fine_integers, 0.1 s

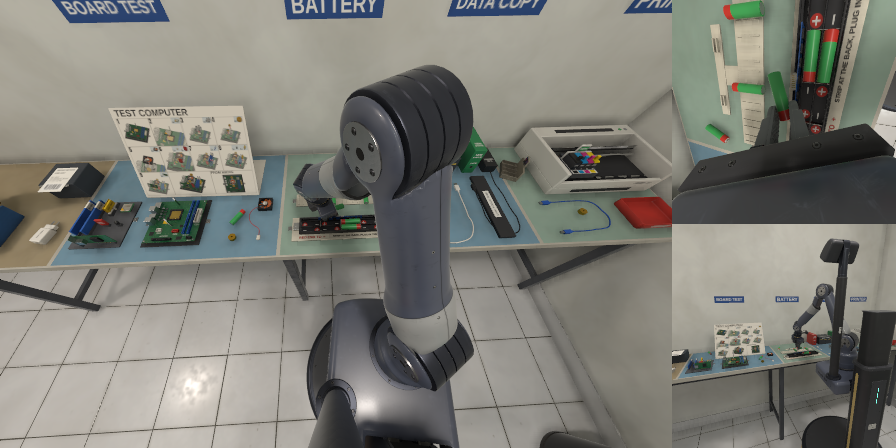R 444 224 870, 34 -12 -93, -85 -46 -25, 17. Base. Head 5 58. Camera 9 161 1480, 53 5 -85, 9 -100 0
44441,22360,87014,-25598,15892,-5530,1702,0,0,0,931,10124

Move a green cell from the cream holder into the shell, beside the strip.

43234,23077,86452,-24071,18136,-5592,1263,4,-1,0,931,10124
